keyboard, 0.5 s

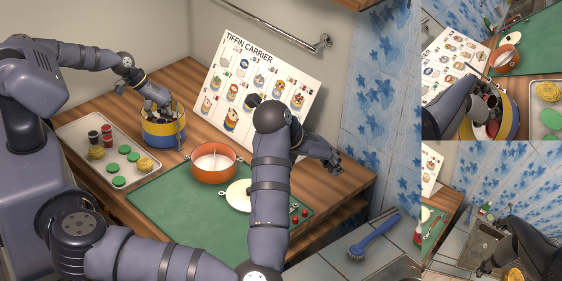R 193 940 1049, 0 100 0, 88 0 47, 96, tips 15 -12 123, 21 106 124, 4 106 125, -13 107 122, -28 104 102. L -170 1240 1633, 3 100 -1, -98 3 21, 16, tips 15 -26 124, 15 -69 125, 6 -45 62, -10 -43 56, -22 -41 51. Base. Camera 1332, -1 63 78, 100 1 0

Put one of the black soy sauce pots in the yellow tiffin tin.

L> z8 thumb 0 16 2 index -2 -14 2
